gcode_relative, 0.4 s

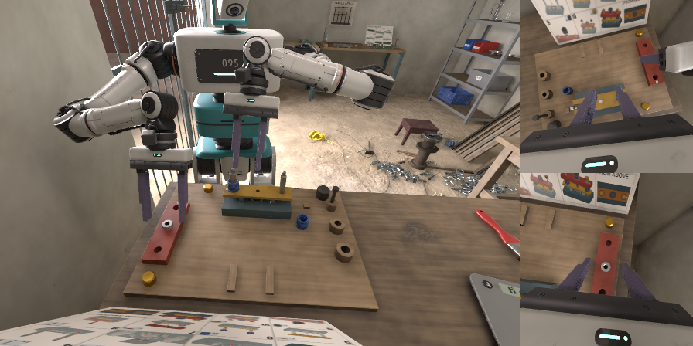R 500 -164 952, 43 -4 -90, -12 -99 -1, 76. L 428 39 1050, 43 -10 -90, -21 -98 1, 46. Base. Camera 920 21 1390, -80 8 -60, 8 100 3

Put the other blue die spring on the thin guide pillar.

T1 G91 G1 X0.0 Y-0.1 Z-1.0
T2 G91 G1 X35.0 Y65.4 Z-27.1 A1.0 B5.0 C14.3 S51.8
